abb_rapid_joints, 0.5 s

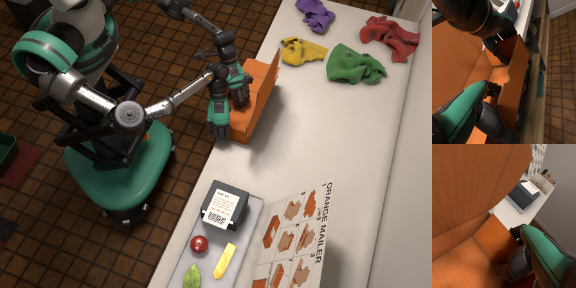R joints 81 12 -81 76 45 -108 133, 568 -47 832, 8 13 -99, 29 -95 -10, 43, tips 15 18 124, 21 79 125, 4 75 125, -13 70 121, -27 72 110. L joints 45 34 -38 101 51 -74 -10, 536 112 820, 0 8 -100, -66 74 6, 96, tips 16 8 123, 21 -106 124, 4 -106 125, -12 -107 122, -28 -104 102. Torso joints 215. Base. Camera 819 -864 2073, -18 51 -84, 94 34 0
T_ROB_R: MoveAbsJ [80.8,12.1,-81.5,75.6,44.9,-107.6,133.2], vmax, fine, tool0;
T_ROB_R: g_MoveTo 43.5;
T_ROB_R: Set_thumb [15.3,18.5,124.0];
T_ROB_R: Set_index [21.2,79.2,125.5];
T_ROB_R: Set_middle [4.3,74.8,124.9];
T_ROB_R: Set_ring [-12.5,70.2,121.4];
T_ROB_R: Set_little [-27.2,72.2,109.6];
T_ROB_L: MoveAbsJ [45.0,34.2,-38.3,101.0,51.4,-74.3,-9.6], vmax, fine, tool0;
T_ROB_L: g_MoveTo 96.0;
T_ROB_L: Set_thumb [15.7,7.8,123.2];
T_ROB_L: Set_index [21.4,-106.0,124.1];
T_ROB_L: Set_middle [4.1,-106.3,125.0];
T_ROB_L: Set_ring [-12.5,-107.3,122.0];
T_ROB_L: Set_little [-28.2,-104.0,102.5];
Set_torso [214.8];
Set_base [0.0,0.0,0.0];

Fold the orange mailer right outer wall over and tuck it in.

T_ROB_R: MoveAbsJ [80.8,10.4,-83.7,73.5,43.5,-109.4,132.6], vmax, fine, tool0;
T_ROB_R: g_MoveTo 10.9;
T_ROB_R: Set_thumb [17.8,58.0,111.7];
T_ROB_R: Set_index [20.3,48.7,118.1];
T_ROB_R: Set_middle [4.3,59.0,121.2];
T_ROB_R: Set_ring [-12.5,66.7,121.4];
T_ROB_R: Set_little [-27.2,68.7,109.6];
T_ROB_L: MoveAbsJ [46.2,32.6,-39.9,97.5,51.0,-76.0,-10.0], vmax, fine, tool0;
T_ROB_L: Set_thumb [15.2,7.8,123.3];
T_ROB_L: Set_index [21.7,-105.5,124.6];
T_ROB_L: Set_middle [2.1,-115.7,124.4];
T_ROB_L: Set_little [-28.1,-104.2,102.5];
Set_torso [213.9];
Set_base [0.0,-0.1,0.0];
